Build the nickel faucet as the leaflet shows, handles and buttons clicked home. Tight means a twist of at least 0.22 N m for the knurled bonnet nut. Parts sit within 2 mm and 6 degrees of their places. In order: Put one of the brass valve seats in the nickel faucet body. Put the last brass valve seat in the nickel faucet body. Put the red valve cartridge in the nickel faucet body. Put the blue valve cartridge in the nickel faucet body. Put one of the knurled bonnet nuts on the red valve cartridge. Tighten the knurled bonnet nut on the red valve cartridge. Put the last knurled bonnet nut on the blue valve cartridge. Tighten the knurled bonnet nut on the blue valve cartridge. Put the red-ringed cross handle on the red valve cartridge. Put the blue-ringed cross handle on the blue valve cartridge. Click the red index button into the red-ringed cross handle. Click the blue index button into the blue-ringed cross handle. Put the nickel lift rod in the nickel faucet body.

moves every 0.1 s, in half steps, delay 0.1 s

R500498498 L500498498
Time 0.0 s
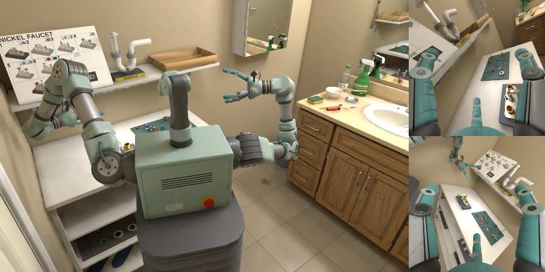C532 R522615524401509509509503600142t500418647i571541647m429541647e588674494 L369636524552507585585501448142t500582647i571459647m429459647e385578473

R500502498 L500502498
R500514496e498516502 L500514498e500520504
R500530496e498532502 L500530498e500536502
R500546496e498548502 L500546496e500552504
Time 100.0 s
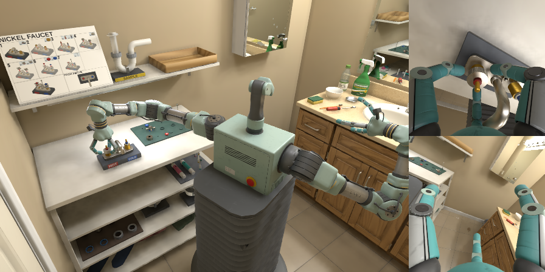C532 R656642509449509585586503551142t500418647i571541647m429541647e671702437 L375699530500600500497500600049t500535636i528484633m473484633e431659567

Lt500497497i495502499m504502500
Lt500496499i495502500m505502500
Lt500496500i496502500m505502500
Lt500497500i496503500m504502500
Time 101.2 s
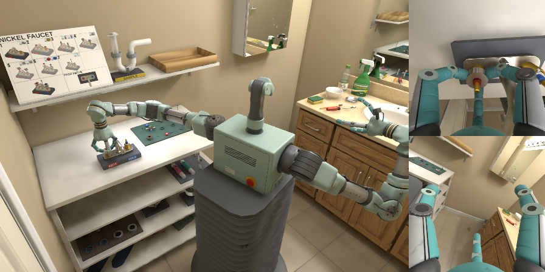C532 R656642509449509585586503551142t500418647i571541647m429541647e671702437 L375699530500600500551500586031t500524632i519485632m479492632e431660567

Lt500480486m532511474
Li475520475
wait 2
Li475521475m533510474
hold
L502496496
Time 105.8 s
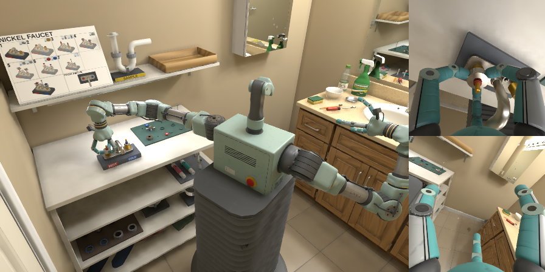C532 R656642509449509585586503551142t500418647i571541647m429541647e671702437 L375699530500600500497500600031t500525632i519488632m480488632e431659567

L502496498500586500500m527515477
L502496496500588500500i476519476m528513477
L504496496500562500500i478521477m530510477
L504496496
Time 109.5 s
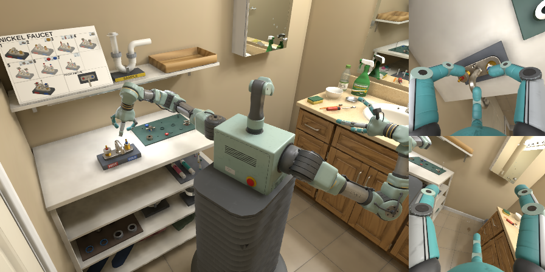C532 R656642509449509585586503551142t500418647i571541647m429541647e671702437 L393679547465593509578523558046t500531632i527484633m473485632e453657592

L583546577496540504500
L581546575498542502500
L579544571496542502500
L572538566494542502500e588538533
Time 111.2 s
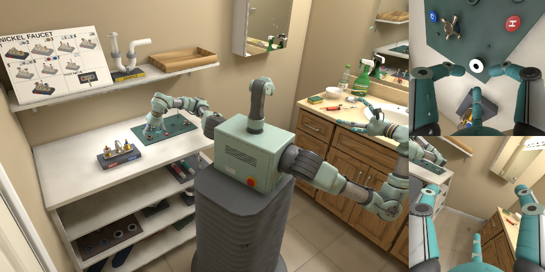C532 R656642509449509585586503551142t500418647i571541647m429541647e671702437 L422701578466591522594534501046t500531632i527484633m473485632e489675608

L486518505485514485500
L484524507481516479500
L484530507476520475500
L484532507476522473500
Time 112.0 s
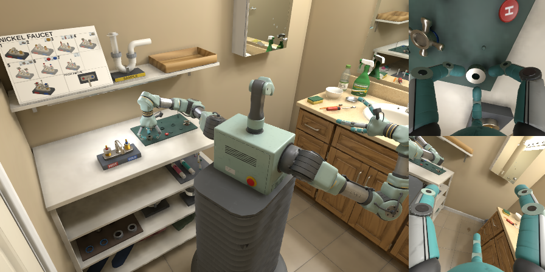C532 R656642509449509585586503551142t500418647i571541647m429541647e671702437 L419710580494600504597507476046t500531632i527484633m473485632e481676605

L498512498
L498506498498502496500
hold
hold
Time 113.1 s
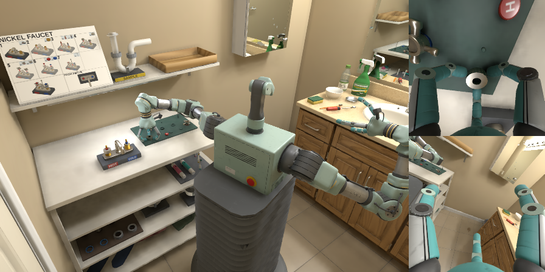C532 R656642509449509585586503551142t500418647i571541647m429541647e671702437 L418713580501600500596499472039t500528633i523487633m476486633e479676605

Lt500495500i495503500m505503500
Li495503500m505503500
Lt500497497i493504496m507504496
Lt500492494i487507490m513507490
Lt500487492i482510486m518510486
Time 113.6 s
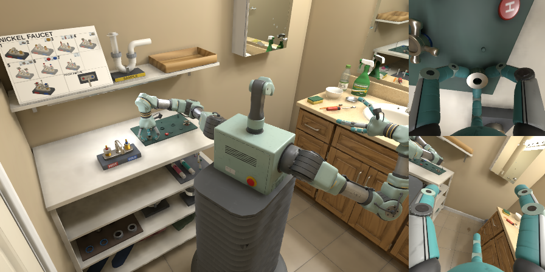C532 R656642509449509585586503551142t500418647i571541647m429541647e671702437 L418713580500600500596500472032t500525634i520488634m479488634e479676605

Lt500488493m517509488
L500488496500502502500i483509488
L500472494502502504500
L495456490507506510500m516510489
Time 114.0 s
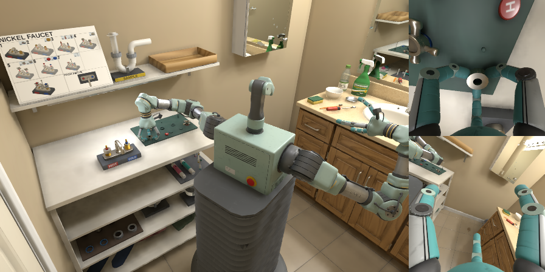C532 R656642509449509585586503551142t500418647i571541647m429541647e671702437 L418713580500600500596500471030t500524632i520489632m480488632e479676605

L493444484511512519500
L488438475514518527500e498478502
L484436467514520531500e496474502
L475434455512522533500
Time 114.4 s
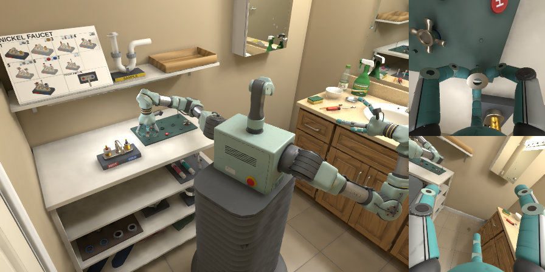C532 R656642509449509585586503551142t500418647i571541647m429541647e671702437 L417706579492600505594509467030t500524632i520489632m480488632e479673605

L466436444506524534500
L458434433500526530500e449472481
L449432423494528524500e434466474
L445432419489528515500e422446463
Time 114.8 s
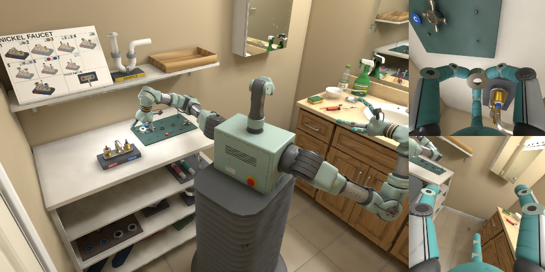C532 R656642509449509585586503551142t500418647i571541647m429541647e671702437 L411692569471595514582532453030t500524632i520489632m480489632e472668603

Re500500502 L443430417484530503500e417438453
L445438423479528491500e421436447
L451454429479528481500e424450443
L458476443480524475500e437466448
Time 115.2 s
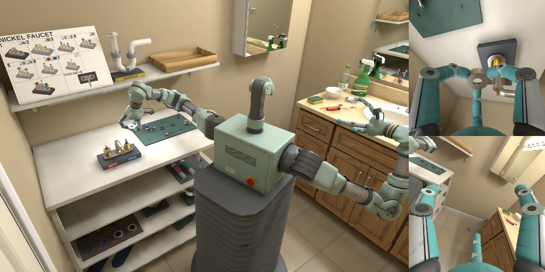C532 R656642509449509585586503551142t500418647i571541647m429541647e671702437 L401680555470595511570530436030t500524632i520489632m480488632e457657595

L467498456484522469500e447478451
L476516469486520471500
L483528477490516473500
L489528485493512480500
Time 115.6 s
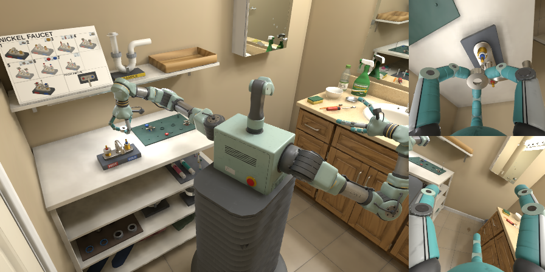C532 R656642509449509585586503551142t500418647i571541647m429541647e671702437 L395678546486599504564512424030t500524632i520489632m480488632e446653586

L491526489497506486500
L496520494498504492500
L498516494
L500510496
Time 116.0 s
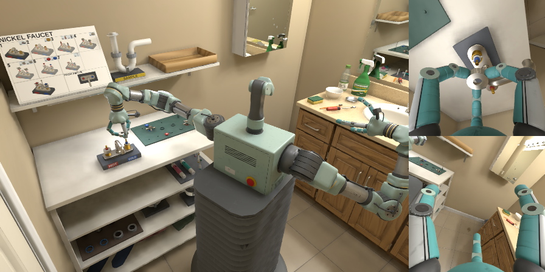C532 R656642509449509585586503551142t500418647i571541647m429541647e671702437 L393684544499600500559501420030t500524632i520489632m480488632e443654583

L500508496
L500504498
L500502498
Li482508488m515511489
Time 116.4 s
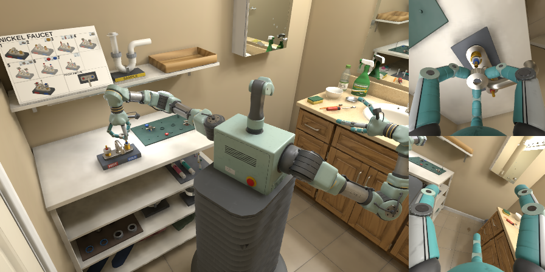C532 R656642509449509585586503551142t500418647i571541647m429541647e671702437 L393686543500600500559500419030t500524632i520489632m480488632e444654583

hold
hold
hold
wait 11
L512504501500500498500
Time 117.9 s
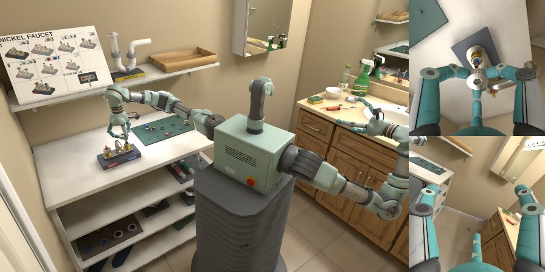C532 R656642509449509585586503551142t500418647i571541647m429541647e671702437 L393687544500600500559500419030t500524632i519489632m480489632e444654583

L522510503498500496500
L520516503
L510518501
L502522498
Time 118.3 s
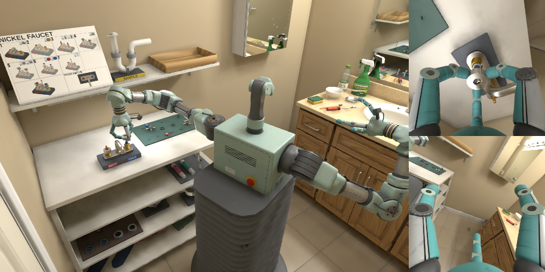C532 R656642509449509585586503551142t500418647i571541647m429541647e671702437 L396689544501600499559498419030t500524632i519489632m480489632e446654586

L500526498
L500528498
L500528498
L500528498
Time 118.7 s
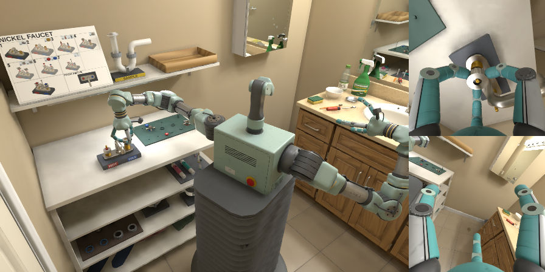C532 R656642509449509585586503551142t500418647i571541647m429541647e671702437 L396694544501600499559498419030t500524632i519489632m480489632e447655587

L500526498
L500516498
hold
hold
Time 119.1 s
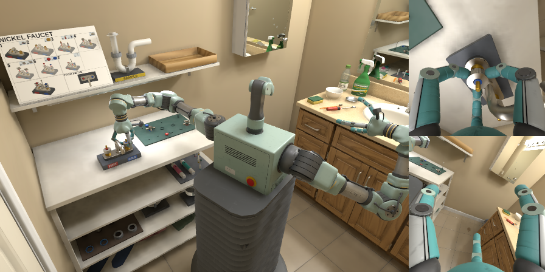C532 R656642509449509585586503551142t500418647i571541647m429541647e671702437 L396698544501600499559498419030t500524632i519489632m480489632e448656588

L500502498500514500500
L500502498500526500500
L500502498502536500500
L500502496502536498500
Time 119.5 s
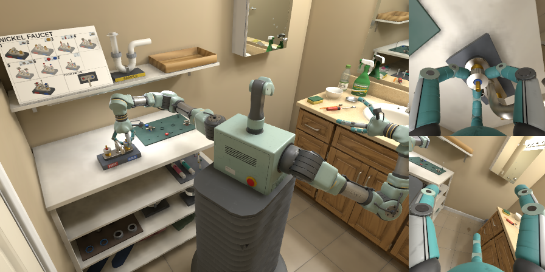C532 R656642509449509585586503551142t500418647i571541647m429541647e671702437 L396698545501600498551498414030t500524632i519489632m480489632e448656588

L500502496500538498500
L500500496500538498500
L500500496500538500500
L500500496500534500500
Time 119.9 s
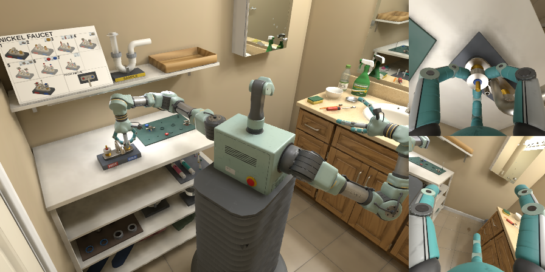C532 R656642509449509585586503551142t500418647i571541647m429541647e671702437 L397698544501600498529498404030t500524632i519489632m480489632e448656588

L500500496500524500500
hold
hold
hold
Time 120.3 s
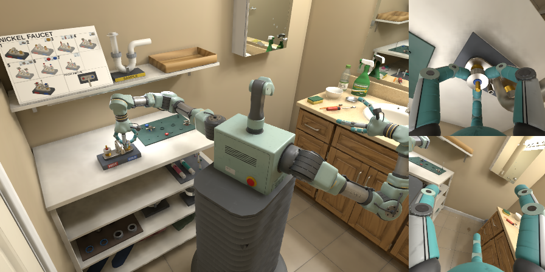C532 R656642509449509585586503551142t500418647i571541647m429541647e671702437 L397698544501600498516498401030t500524632i519489632m480489632e448657588

L500502496500496500500t500491495i487507491m512509492
L500500496502490500500t500497499i495503498m505503498
L500500496502482500500t500501500i500500501m499500500
L500498496502476500500t500502500i501499500m498499500
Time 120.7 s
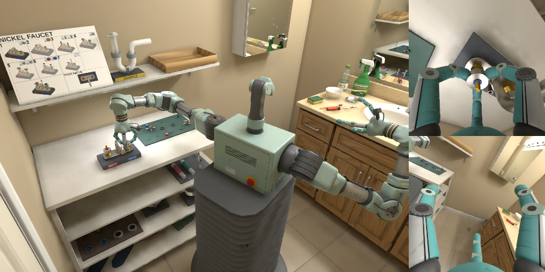C532 R656642509449509585586503551142t500418647i571541647m429541647e671702437 L397698544500600499519499402031t500524632i520489632m479488632e448657588

L500496496502478500500t500504500i502498500m497499500
R500498498 L500492498502482500500t500504500i503498500m497499500
L500490498502490500500t500507503i512493506m490494506
L500490498t500512511i517490514m484491514
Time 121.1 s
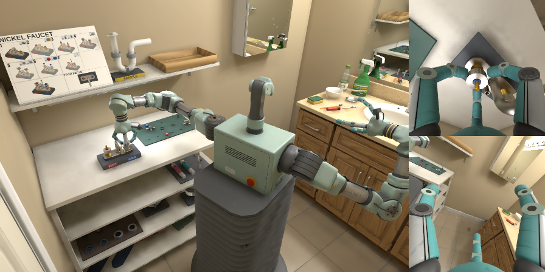C532 R656642509449509585586503551142t500418647i571541647m429541647e671702437 L397698544501600500532500405039t500529632i523487633m476487633e448656587

L498490500t500522513i519489511m482489511
L496490504t500527510i522487507m478487507
L496490506t500524504i518489502m482489502
L497492508
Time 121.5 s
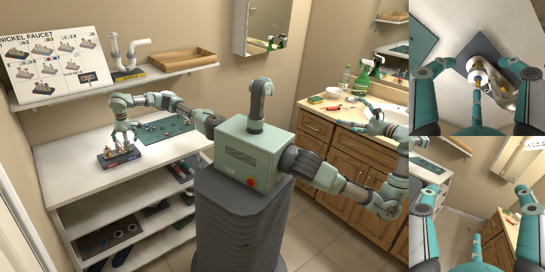C532 R656642509449509585586503551142t500418647i571541647m429541647e671702437 L396696545500600500533500406095t500556647i548472647m452472646e448656587

L497492508
L497490508i502499500m498499500
L496492506
L496494506
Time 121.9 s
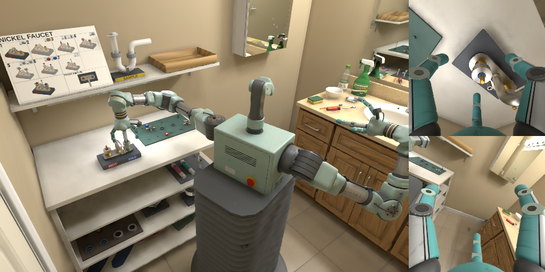C532 R656642509449509585586503551142t500418647i571541647m429541647e671702437 L396695547501600500533500405114t500565647i556467647m444468646e448656587

L496498506
L496498506
L496498506
L496498506
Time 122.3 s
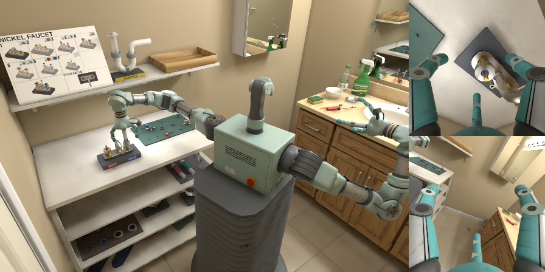C532 R656642509449509585586503551142t500418647i571541647m429541647e671702437 L395695548501600500533500405115t500565647i556467647m444467646e448655588

L495498508
L495498508
L496498506
L496498506
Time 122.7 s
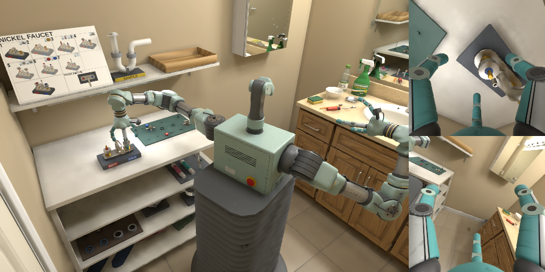C532 R656642509449509585586503551142t500418647i571541647m429541647e671702437 L394695550501600500533500405115t500565647i556467647m444467646e449655588

L496498506
L497498508
L496498506
L496498506
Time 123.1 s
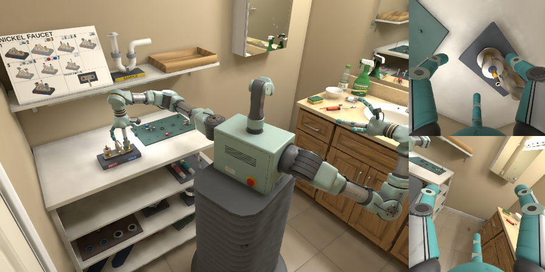C532 R656642509449509585586503551142t500418647i571541647m429541647e671702437 L394695552501600500533500405115t500565647i556467647m444467646e449655588

hold
hold
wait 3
L496498506
L491498515
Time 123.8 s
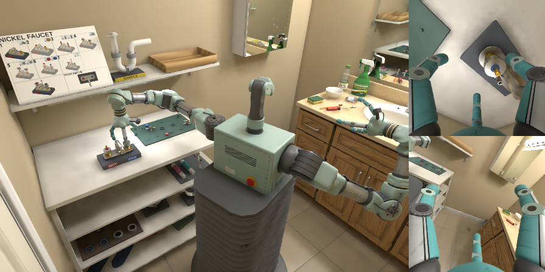C532 R656642509449509585586503551142t500418647i571541647m429541647e671702437 L393695553501600500533500405115t500565647i556467647m444467646e449655589

L481498513
L470498506
L466498506t500496501
L467498514t500494501
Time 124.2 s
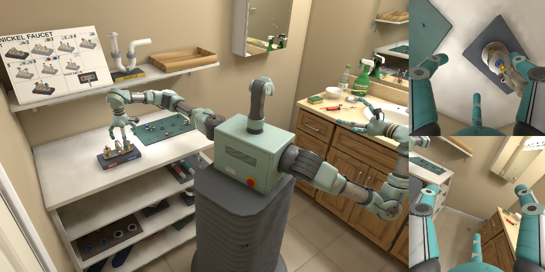C532 R656642509449509585586503551142t500418647i571541647m429541647e671702437 L391695555501600500533500406118t500570646i556467647m444467646e448655588

L475498522
L484498529t500493501
L494496532t500493501
L506496534t500493501
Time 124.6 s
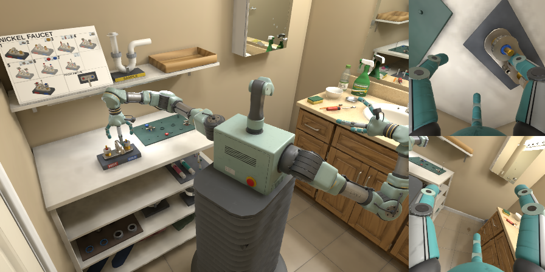C532 R656642509449509585586503551142t500418647i571541647m429541647e671702438 L386695558501600500533500405117t500569646i556467647m444467646e446655586

L520498529t500494500
L529498522
L537498514
L538496502t500503500
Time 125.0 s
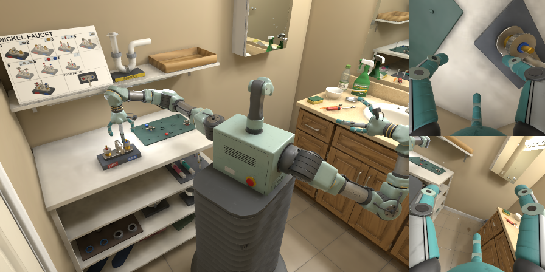C532 R656642509449509585586503551142t500418647i571541647m429541647e671702438 L387695563501600500531500405111t500560647i556467647m444467646e450654589

L536498492t500505500
L531498482t500507500
L524498472t500508500
L516498465t500510499
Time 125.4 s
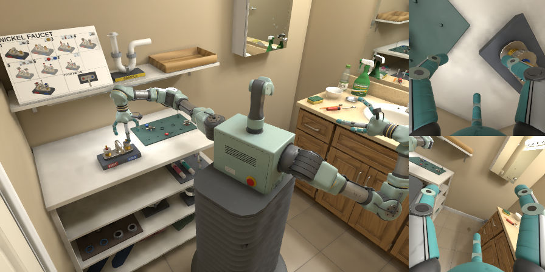C532 R656642509449509585586503551142t500418647i571541647m429541647e671702437 L394695564500600500532500405110t500558647i556467647m444467646e454654593

L503498460t500512499
L491498456t500514498
L477498459t500513498
L466498466t500509498
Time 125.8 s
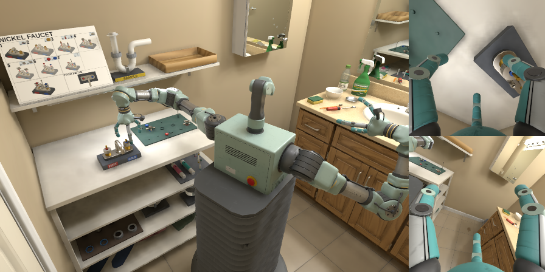C532 R657642509449509585586504551142t500418647i571541647m429541647e671702437 L397695560501600500534500406114t500565647i556467647m444467646e454654592

L463498480t500502499
L465498492t500497500
L468496504t500494501
L473496512t500494501
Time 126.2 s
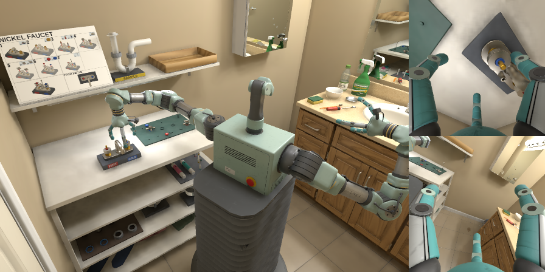C532 R656642509449509585586503551142t500418647i571541647m429541647e671702437 L390695555501600500533500406119t500572645i556467647m444467646e448655587

L477496519t500494501
L484498525t500494501
L496498530t500493502
L508498532t500493502
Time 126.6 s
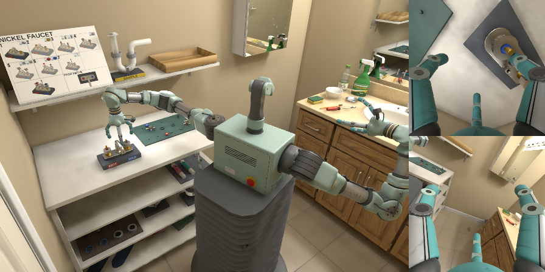C532 R656642509449509585586503551142t500418647i571541647m429541647e671702438 L385695558501600500532500405117t500569646i556467647m444467646e446655586

L520498531t500494501
L532500524
L539500514
L540498501t500502500
